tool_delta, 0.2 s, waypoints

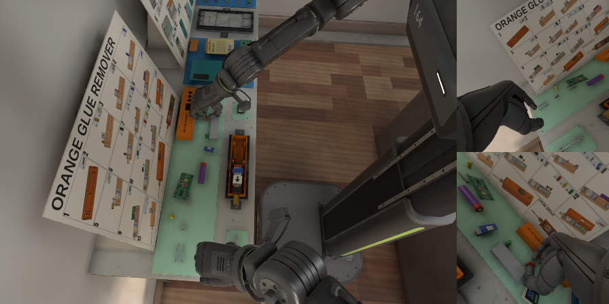R -46 679 445, 1 100 0, -99 0 -13, 6, tips 14 26 91, 15 52 92, 5 37 63, -8 34 55, -18 32 50. L -9 559 78, 1 98 21, 100 1 -6, 9, tips 12 -24 105, 13 -55 105, 6 -36 62, -8 -34 55, -18 -32 50. Base. Camera 687, 2 89 45, 100 -2 0

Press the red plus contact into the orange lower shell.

R500500500500500500495t500506500i500495500m500501500l500500500 L500500500500500500501t500500500i500501500m500500500r500500500l500500500 B500500500
